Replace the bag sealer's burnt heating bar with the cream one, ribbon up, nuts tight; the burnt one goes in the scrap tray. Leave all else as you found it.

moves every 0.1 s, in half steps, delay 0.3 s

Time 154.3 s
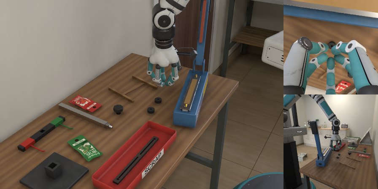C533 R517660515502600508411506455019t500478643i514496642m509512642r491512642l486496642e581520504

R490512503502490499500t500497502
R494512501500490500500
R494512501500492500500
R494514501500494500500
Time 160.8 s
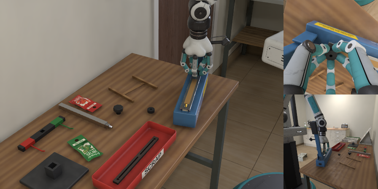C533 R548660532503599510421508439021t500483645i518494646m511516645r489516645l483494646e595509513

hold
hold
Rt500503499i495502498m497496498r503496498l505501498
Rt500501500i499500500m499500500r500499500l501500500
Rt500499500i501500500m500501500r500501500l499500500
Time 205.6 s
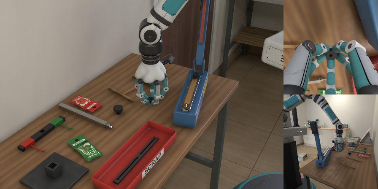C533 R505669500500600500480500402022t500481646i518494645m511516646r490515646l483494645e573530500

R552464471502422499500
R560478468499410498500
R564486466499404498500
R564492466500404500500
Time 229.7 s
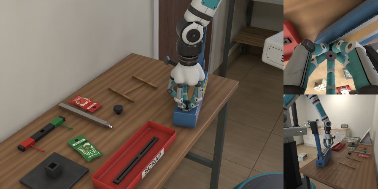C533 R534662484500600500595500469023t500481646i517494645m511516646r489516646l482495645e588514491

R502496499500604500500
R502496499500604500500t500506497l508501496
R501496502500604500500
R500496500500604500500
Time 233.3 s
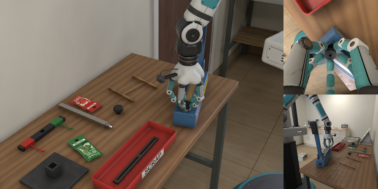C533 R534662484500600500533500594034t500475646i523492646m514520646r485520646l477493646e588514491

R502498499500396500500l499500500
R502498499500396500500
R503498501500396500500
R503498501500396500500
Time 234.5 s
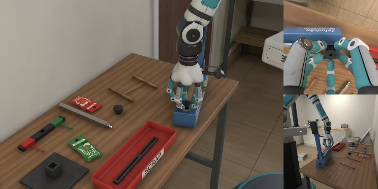C533 R534662484500600500410500456035t500474646i524492647m515520646r485521646l475492646e589514491

R503498501500396500500
R503498501501396502500
R503498501501396502500
R502498499500396500500
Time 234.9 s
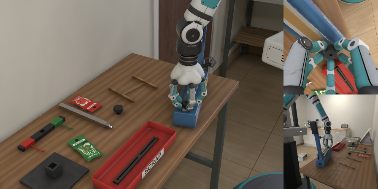C533 R534662484500600500468500405035t500474646i524492647m515520646r485521646l475492646e588514492

R500498500500396500500
R503498501500398500500
R503498501501398502500t500503500i497501500m499499500r502498500l503501500
R503498501501396502500t500505500i495502500m498497500r503496500l504501500
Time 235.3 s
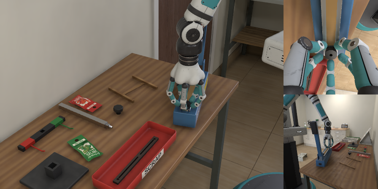C533 R534662484500600500544500410035t500474646i524492647m515520646r485521646l475492646e589514492

R502498499500408500500l504501500
R502498499500448500500t500505500i495502500m498497500r503496500l505501500
R503498501500484500500i497501500m498497500l504501500
Rt500501499i497501498m499498499r502498498l503501498
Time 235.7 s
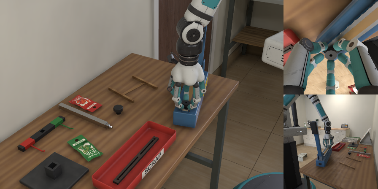C533 R534662484500600500594500466030t500477646i521493647m514519646r486518647l478493647e589514491

Rt500504497i493502496m496495497r505494496l506502496
Rt500506496i491503494m495493495r506492494l508503495
R501498502500502500500i492503495r506493495
R503498501500532500500t500504499i494502497m497495498r504495497l505502498
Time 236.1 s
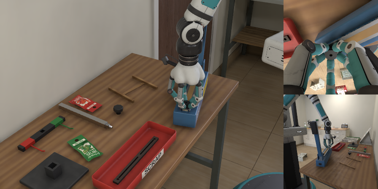C533 R534662484500600500598500480025t500480646i518494646m512517646r488516646l482494646e589514491

R502496499500574500500t500504498m497495497r504494497
R502496499500596500500m497496498l505501498
R503498501500602500500i493503497m496495497l506501497
R503498501501604502500t500506497i491504495m494493496r505492495l508502496
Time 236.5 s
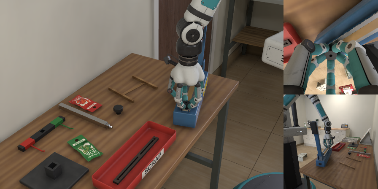C533 R534663484500600500596500471023t500481645i517494645m512516645r489516645l482494645e588514491

R503496501501606502500i490504495r505491495
R502496499500604500500m494493495
R500496500500604500500i491504495
R500496500500604500500
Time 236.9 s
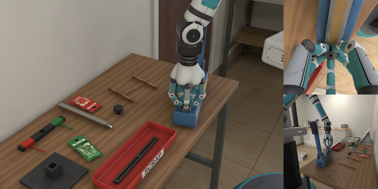C533 R534663484500600500541500409022t500481645i517494646m512516645r489515645l483494645e588514491

R500496500498604501500m495493496
R501496502498604501500
R500496500500604500500
R500496500500604500500
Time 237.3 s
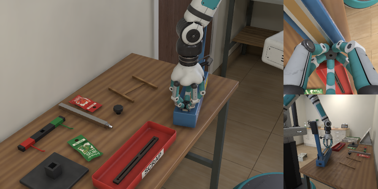C533 R534663484500600500465500406022t500481645i517494646m511516645r489515645l483494645e588514491

R500496500500604500500
R500496500501604502500
R500496500501604502500
R500496500498604501500
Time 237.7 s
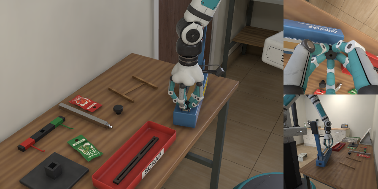C533 R534663484500600500409500459022t500481645i517494646m512515645r489515645l483494645e588514491

R500496500498604501500
R500496500501606502500
R500496500501606502500
R500496500498604501500
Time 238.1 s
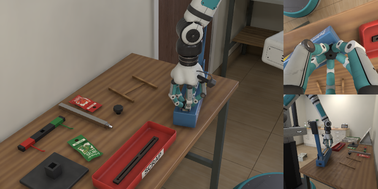C533 R534663484500600500406500535022t500481646i517494646m511515645r489515645l483493645e588514491

R501496502498604501500
R500496500500604500500
R500496500500604500500
R500496500501604502500
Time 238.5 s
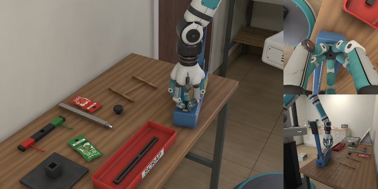C533 R534663484500600500459500591022t500481646i517494646m511515645r489515645l483494645e588514491

R501496502501604502500
R501496502500604500500t500507497i492507495r502490495l509499496
R500496500500606500500
R502496499501596502500i494510496r501488495l510496496
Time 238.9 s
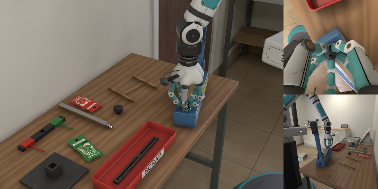C533 R534663484500600500535500594022t500481645i516492645m512514645r490517646l482496645e588514491

R502496499501556502500i494511495m492497496r500486494l511495495
R503496501500520500500t500505497i495513495l511493495
Rm489498496
Rr503489495l511492496
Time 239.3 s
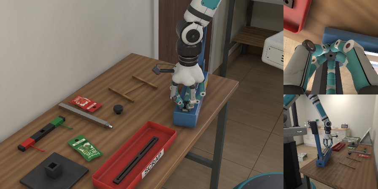C533 R534663484500600500588500548021t500483645i515490645m514513645r489516646l482497645e588514491

hold
hold
Ri494513495m489498496r504490495
Rr505489494l510499495
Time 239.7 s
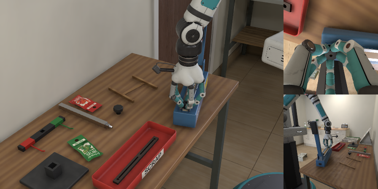C533 R534663484500600500589500545021t500482645i515491645m513513645r488514645l482496645e588514491

Rt500504498i495512496m489496495l505505497
R505496502r505489494l505506497
Rl505506497
Ri495509496m492495495r505490494l505505497
Rt500502499i498504498m495498498r502495497l502503498
R505496502500500500500t500499500i501500500m500500501r500499500l500499500
Rm500501500r499500500
Rt500499500m500501500l499500500
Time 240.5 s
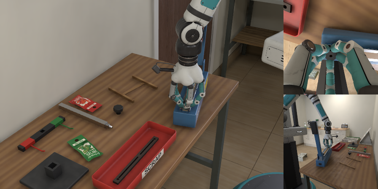C533 R533663484500600500589500545021t500483645i515492645m512514645r487515646l486489645e588514491

R504498500500474500500i501501500r500501500
R504498500500430500500t500499500i502500500m501502500r499502500l499501500
R503498501500402500500t500497500i504500500m502503500r498503500l497500500
R503498501500394500500t500497499l496500499
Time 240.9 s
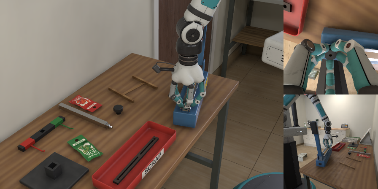C533 R534662484500600500589500545024t500481645i517491646m513515645r486516646l484488645e588514491

R503498501500394500500t500497501i500503501m499500501r503499500l496506501
R502498499500394500500t500497502i498504501l495505502
R502498499500400500500t500497502m497498501r504497501l495503502
R502498499500438500500i495502499m497497500r503496500
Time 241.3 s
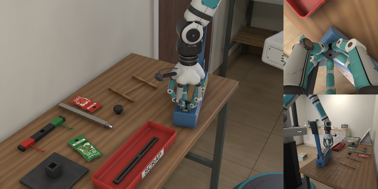C533 R534662484500600500553500585029t500478645i519491646m514517645r485518646l482488645e589514491

R503498501500478500500t500499500i496501500m497496500r503496500
Rt500505498i493502497m497495497r504495497l507502497
R503500501498508501500t500514494i483505489m490487490r510486490l518506491
R503500501498546501500t500520490i473508481m485479483r516479482l527509484
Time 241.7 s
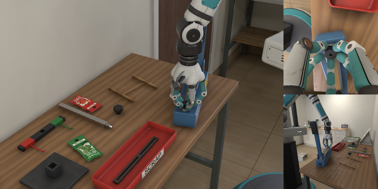C533 R534662484500600500482500598028t500475647i519494647m512517647r488517647l477492647e589514491

R503498498500586500500t500518490i472509479m484478481r517478480l524508484
R503498498500604500500t500512493i478509485m487484488r511481486l518504490
R502498499500606500500t500510494i481513486m486487488r507480487l517500491
R502496499500608500500t500512494i480517485m482488487r504476486l520495490
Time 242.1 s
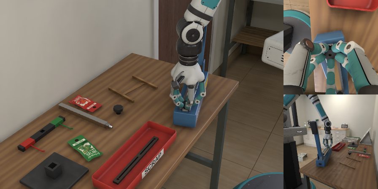C533 R534663484500600500492500600020t500480645i516493646m510513645r491515646l482495644e588514492

R502498499500608500500t500514492i479521482m478488485r503472484l523492487
R502498499500588500500t500515491i479523481m477487484r503471482l525491486
R502496499500546500500i479524481m477488484r502470482l526490486
Ri480526481m476489484r501469483l526488486
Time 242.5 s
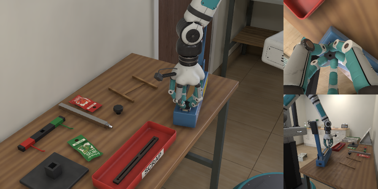C533 R534663484500600500565500576019t500482644i513488645m514509644r497518645l482501643e588514492

R502496499501504502500i481527481m475489484r500469483l526487485
Ri481528480r499468482l527486485
Rt501515491i481529480m475490484r498468482l527485485
Rt500509495i487516490m485494492r502481490l517495492
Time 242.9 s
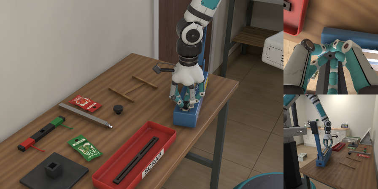C533 R534663484500600500589500546019t500482644i513488645m514509644r497517644l482501643e588514492

Rt500501499i499501499m499499499r501498499l502500499
Rt500499500i500499500m501500500r500501500l500501500
R502498499i501500500l500499500
Rt500499500m499501500r499500500l499499500
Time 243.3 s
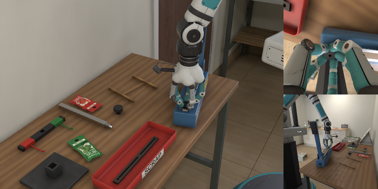C533 R534663484500600500589500546019t500482644i513489645m513509644r496517645l482499643e588514491

Rt500499500i501501500r499500500l499498500
R502494499t500496500i504500500m501504500r496502500l496497500
R503484501t500493501i511501500m502510500r491506500l493494501
R503474501t500496501i508502500m501509500r491504500l496495501
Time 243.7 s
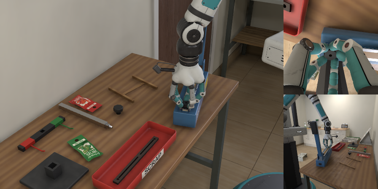C533 R534663484500600500589500545024t500479645i515487646m516510645r497520645l480501644e588514491

R503466501t500494501i509501501m502509501r491504501l495495502
R503458498500498500500t500492501i509500501m503508502r492504502l493494502
R508448498499494503500t500489501i511499501m505509501r491506501l490494502
R517434493499482507500t500491501i510499500m504509501r493506501l491495501
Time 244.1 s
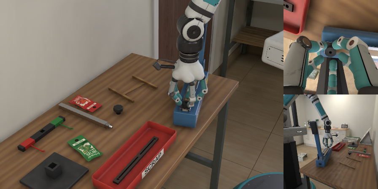C533 R534660484500600500589500545035t500474645i522488645m517518645r490524645l475496644e590512492

R531422485499462514500i506500500r495504500
R543422478501444522500t500498500i503500500
R549430473503434526500l499499500
R549442473503434526500
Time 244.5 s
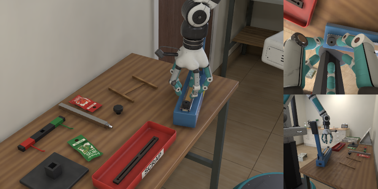C533 R536647483495600500584504554057t500463647i534488646m521528646r480530647l465490647e599505492

R543456478504444523500
R532468484505458518500
R521478488504472511500
R513486495502482508500
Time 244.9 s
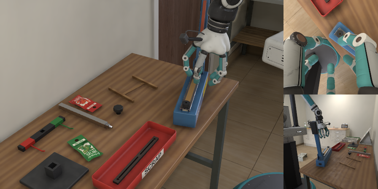C533 R545632477477597495548516586060t500462647i536488646m522531647r478531646l464488647e622495494

R506492499
hold
hold
hold
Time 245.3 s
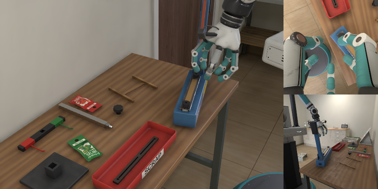C533 R549628475470595493530516594060t500462647i536488646m522531647r478531646l464488647e633493496

hold
hold
R501500502
R501502502
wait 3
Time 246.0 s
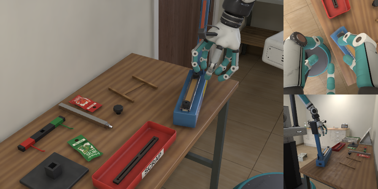C533 R549628475470595493529516594060t500462647i536488646m522531647r478531646l464488647e634492496

hold
hold
hold
hold
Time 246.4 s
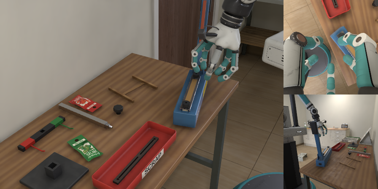C533 R549629475470595493529516594060t500462647i536488646m522531647r478531646l464488647e633493496

hold
hold
hold
hold
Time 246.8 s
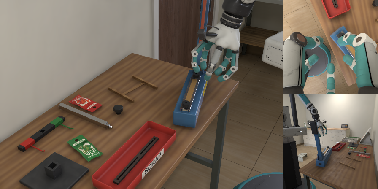C533 R549629475470595493529516594060t500462647i536488646m522531647r478531646l464488647e633493496

done
